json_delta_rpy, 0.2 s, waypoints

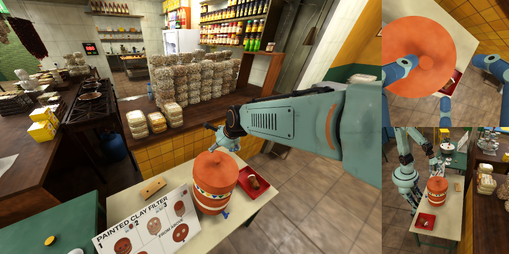R 395 -110 491, 47 -15 -87, 15 -96 25, 84, tips 0 -50 147, 43 25 146, -43 25 147. Base. Camera 52 177 889, 76 -31 -58, -38 -92 0

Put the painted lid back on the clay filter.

{"done": true}
